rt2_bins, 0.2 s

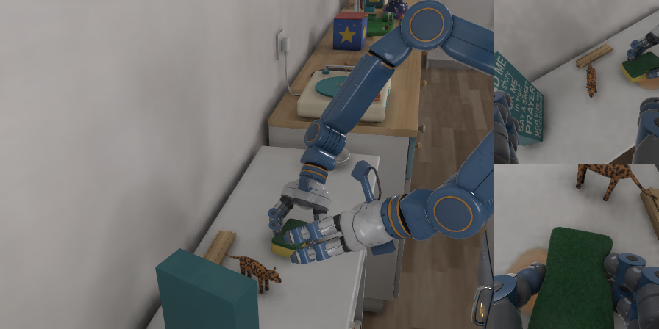R 560 15 30, 16 70 -70, 99 -13 10, 49, tips 0 -36 116, 15 35 118, -15 36 118. L 455 245 205, 81 -27 -52, -43 -88 -21, 115, tips 0 72 116, 15 -71 117, -15 -71 117. Camera 356 908 681, 28 -84 -47, -95 -30 -5

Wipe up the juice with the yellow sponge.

0 110 132 127 128 128 128 180 128 128 128 128 128 128 128 129 128 128 128 128 128 128 128 0 128 128 128 128 128 128 128 128 128
